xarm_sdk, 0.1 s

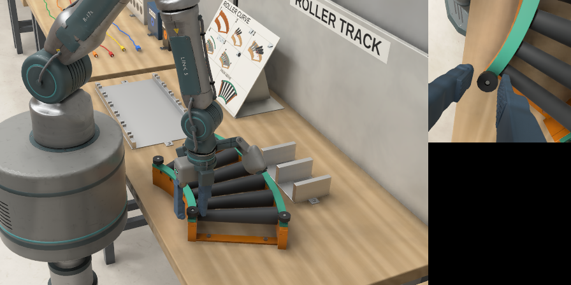R 199 -338 935, -1 0 -100, 95 -30 -1, 41. Base. Camera -534 -1235 1838, 56 65 -52, 77 -64 3
arm.set_servo_cartesian([198.9, -338.3, 934.9, -179.5, -0.1, 72.3])
arm.set_gripper_position(384)
base.move(0.0, 0.0, 0.0)

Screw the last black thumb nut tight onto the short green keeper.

arm.set_servo_cartesian([199.5, -328.5, 935.6, -179.9, -0.3, 102.3])
base.move(0.0, -0.1, 0.0)
